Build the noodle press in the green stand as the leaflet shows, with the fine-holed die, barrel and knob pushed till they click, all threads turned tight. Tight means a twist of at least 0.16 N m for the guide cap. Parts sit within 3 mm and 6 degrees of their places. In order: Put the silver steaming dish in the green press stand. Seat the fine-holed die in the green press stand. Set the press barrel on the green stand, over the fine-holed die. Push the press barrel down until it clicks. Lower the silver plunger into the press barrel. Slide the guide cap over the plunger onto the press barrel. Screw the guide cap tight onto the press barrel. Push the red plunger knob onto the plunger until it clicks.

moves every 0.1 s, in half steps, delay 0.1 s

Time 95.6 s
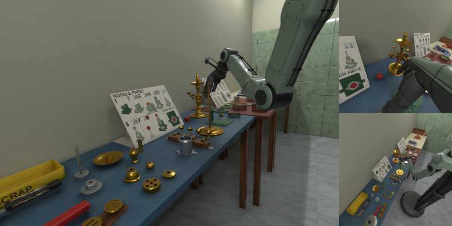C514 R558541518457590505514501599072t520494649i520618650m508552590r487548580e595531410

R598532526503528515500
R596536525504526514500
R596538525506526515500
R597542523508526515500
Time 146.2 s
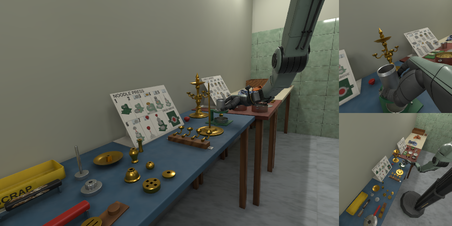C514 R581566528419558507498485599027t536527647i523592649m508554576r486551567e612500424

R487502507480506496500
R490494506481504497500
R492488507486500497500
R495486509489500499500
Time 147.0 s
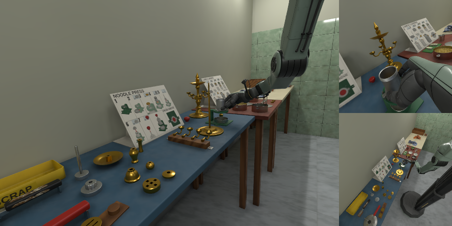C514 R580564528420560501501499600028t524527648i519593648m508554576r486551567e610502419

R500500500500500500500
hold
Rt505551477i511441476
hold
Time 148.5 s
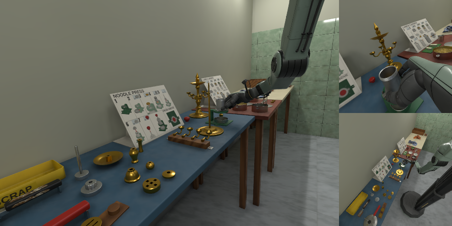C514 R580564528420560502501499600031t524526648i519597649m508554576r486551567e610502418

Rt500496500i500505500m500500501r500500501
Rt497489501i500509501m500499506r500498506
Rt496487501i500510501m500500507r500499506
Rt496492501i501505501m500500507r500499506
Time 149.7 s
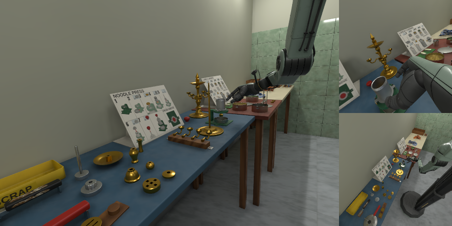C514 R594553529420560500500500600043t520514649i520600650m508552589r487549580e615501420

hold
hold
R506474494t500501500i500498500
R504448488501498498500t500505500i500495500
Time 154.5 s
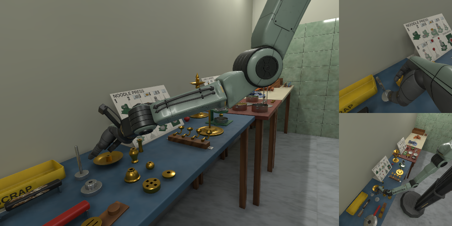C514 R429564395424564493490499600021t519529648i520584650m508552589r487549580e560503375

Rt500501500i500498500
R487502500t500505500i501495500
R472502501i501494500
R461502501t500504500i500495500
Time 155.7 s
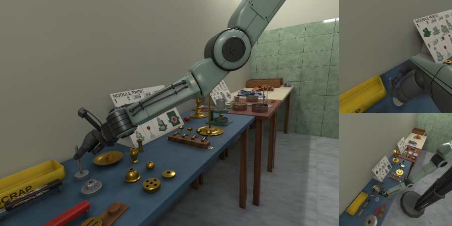C514 R415566395424564493490499599006t520538648i521574650m508552589r487549579e539491374

Ri499503500
Rt500502500i500499500
Rt500506500i501495500
hold
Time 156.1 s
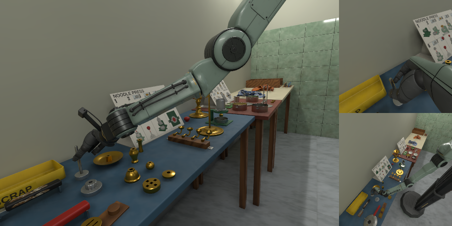C514 R415566395424564493490499599007t520538649i521575650m508552590r487548580e539491374

Rt500505500i501495500
Rt500505500i500495500
Rt500505500i500495500
Rt500505500i500495500
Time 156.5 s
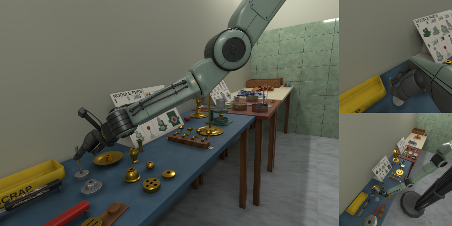C514 R415566395424564493490499599000t520543649i521570651m508552590r487548580e539491374

R499500502t500502499i500497499m500500499r500500499
Rt500506498i501494498m500500497r500501497
Ri501494497m500499496r500500496
Rt500509498i501493498m500500496r500500496
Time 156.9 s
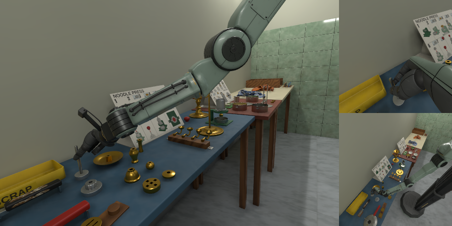C514 R415566395424564493490499599000t519543649i522568650m508552587r487549577e539491374

Rt501508498m500500496r500500497
Rm500500496r500500497
Rm500500496r500500497
Rm500500496r500501497
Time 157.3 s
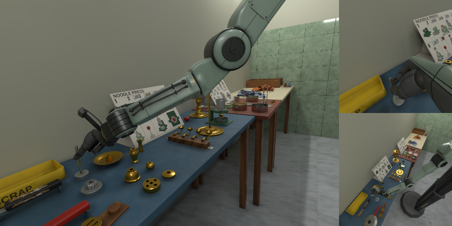C514 R415566395424564493490499599000t519544649i522569651m508552583r487548574e539491374

R500498500
R501488498m500501497r500501497
R503474499
R509458505500504500500
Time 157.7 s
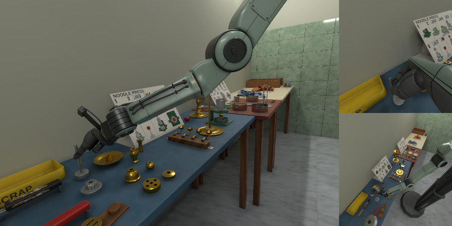C514 R415563395424564493490499600000t519544649i521569651m508553579r487550570e541493374

R519446510500508500500m500500499r500501499
R525442513500510500500
R537444525500512500500
R549444536499514502500
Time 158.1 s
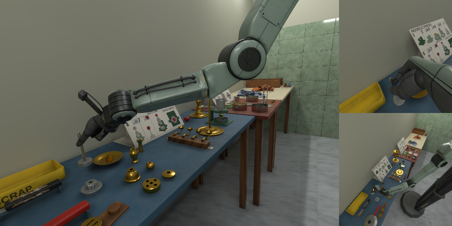C514 R421551398424565498498500600000t519544649i521569651m508553578r486551569e551499374

R560446549501514503500
R567448557502514501500
R570452561500514500500
R568454564500514500500
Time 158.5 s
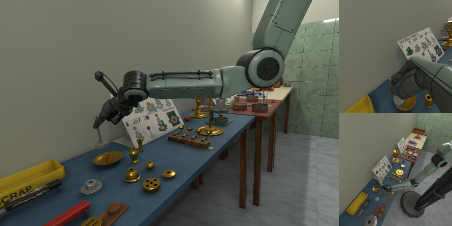C514 R435540410424565506508500600000t519544649i521569651m508553578r486551569e565505377

R568458567502512501500
R568460567502510501500
R570462568502510501500
R570464568502510501500
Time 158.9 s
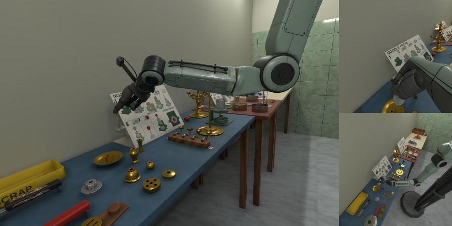C514 R451531425425565512516500599000t519544649i521569651m508553578r486551569e577509380

R572466569500510500500
R572468569500510500500
R570470568502508501500
R570472568502508501500
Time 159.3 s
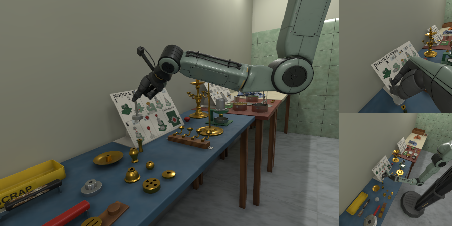C514 R467524440425564517522500598000t519544649i521569651m508553578r486551569e587510381

R574474570500508500500
R574476570500508500500
R574476570502508501500
R575478568502506501500
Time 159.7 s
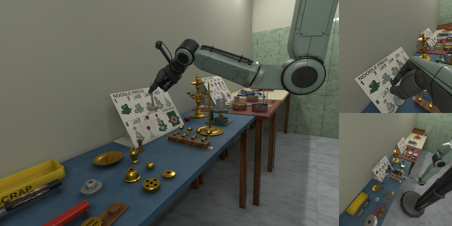C514 R484518456426564521527500596000t519544649i521569651m508553578r486551569e595511380

R575480568501506498500
R575482568501506498500
R577486567502506501500
R577488567502506501500
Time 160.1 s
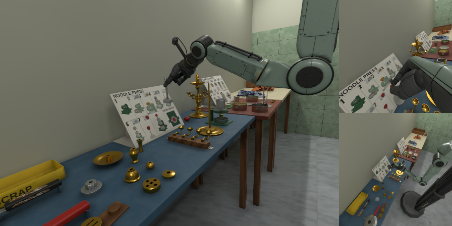C514 R501514471427564523530500595000t519544649i521569651m508553578r486551569e600511378

R579490568500506500500
R580490566500506500500
R578494565503506499500
R578498565503506499500
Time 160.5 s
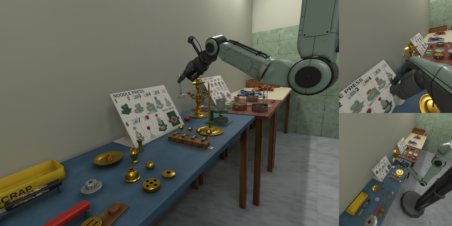C514 R519513486428564526533499594000t519544649i521569651m508553578r486551569e601511377

R581500564
R581500564500504500500t503507498
R582504563500506500500
R582506563
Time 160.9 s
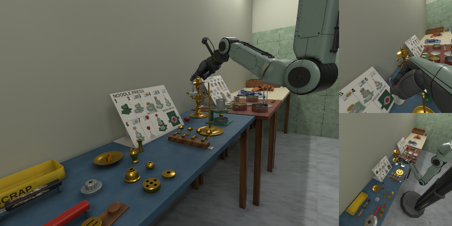C514 R537513500428564528536500593000t520544649i521569651m508553578r486551569e599511380

R583510561501504498500
R584512559501504498500
R585516557500504500500
R585520557500504500500
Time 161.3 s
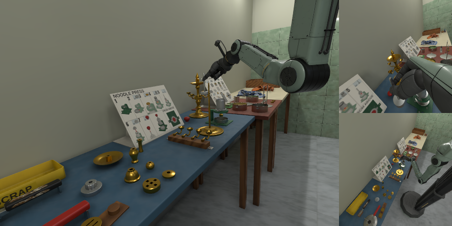C514 R556516513429564529537500593000t520544649i521569651m508553578r486551569e599511387

R586522556501504498500
R585526553501504498500
R577526546501504498500
R562522536500504500500
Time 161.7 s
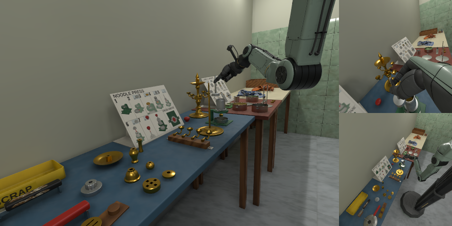C514 R574522525429564531539499592000t520544649i521569651m508553578r486551569e601510395

R540516522500504500500
R518506510
hold
hold
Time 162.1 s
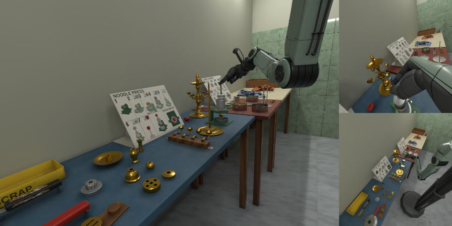C514 R580524528430564532540499591000t520544649i521569651m508553578r486551569e602509397

hold
hold
R498506499501500498500
R496514500
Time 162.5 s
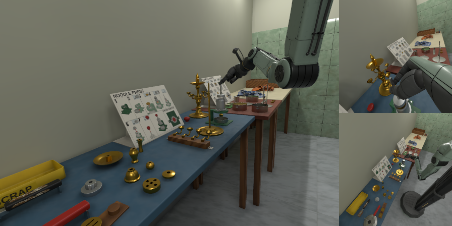C514 R580524528430564532541499591000t520544649i521569651m508553578r486551569e602510397

R496522498501500498500
R498528499
R500538500
R502546501
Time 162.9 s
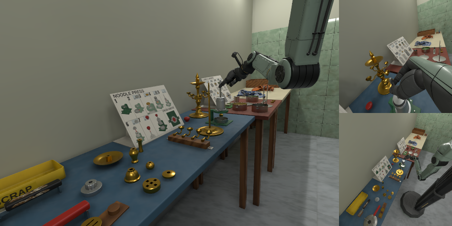C514 R579531528431565532541498591000t520544649i521569651m508553578r486551569e602510396

R503548499
R503544499
R501534498
R500520500
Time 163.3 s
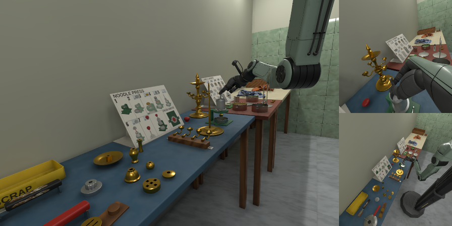C514 R579541528431565532540498591000t520544649i521569651m508553578r486551569e602510395

R500508500
hold
hold
Rt500507498i501492498
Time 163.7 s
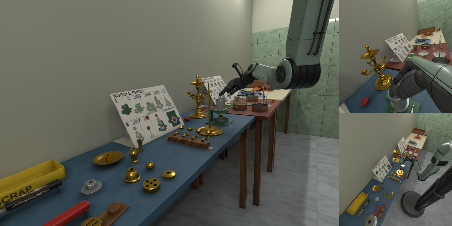C514 R579542528431565532541498591000t520544649i521569651m508553578r486551569e602510395

Rt501505498i501494498
Rt500502499i500498499
Rt501500500i500501500
Rt501500500
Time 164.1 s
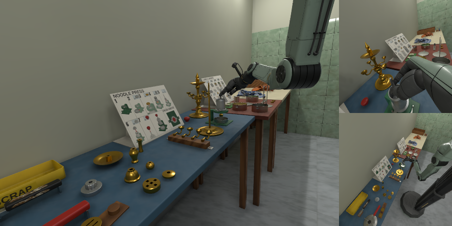C514 R579542528431565532541498591000t519543649i521569651m508553578r486551569e602510395

Rt501499500i500501500
Ri500501500
Rt500497500i499503500
Rt500494500i499507499m500500502r500499503
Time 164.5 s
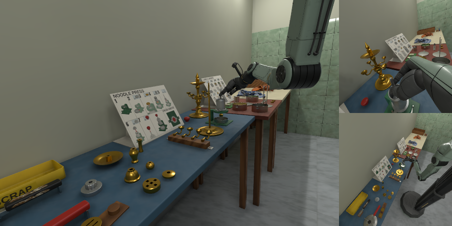C514 R580542528431565532541498591001t520542649i521571651m508553578r486551569e602510395

Ri499506499m500498505r500499506
Rt500496500i500503500m500497506r500499507
Rm500497505r500499506
Ri500499500m500499504r500499505
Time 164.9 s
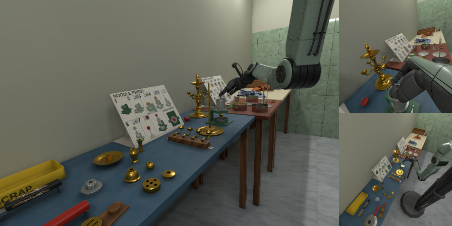C514 R579542528431565532541498591008t520537649i521577650m508550584r487549576e602510395

R504498497
R525486488m500501502
R549472477m500501502
R561458472
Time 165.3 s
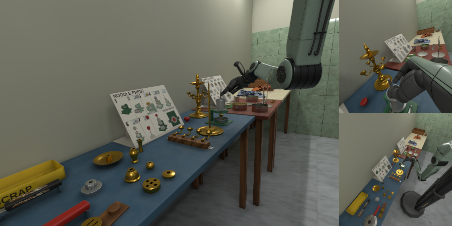C514 R585539525431565532541498591008t520536649i521576650m508551587r487548579e603510393

R558450472m499501502
R535466485
R509490496m500501502
hold
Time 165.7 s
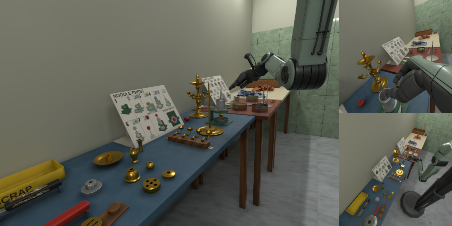C514 R593532521431565532541498591008t520536649i521576650m508552589r487548579e603510391

Rm500501501
hold
hold
Rt499499500i500503501m500500501
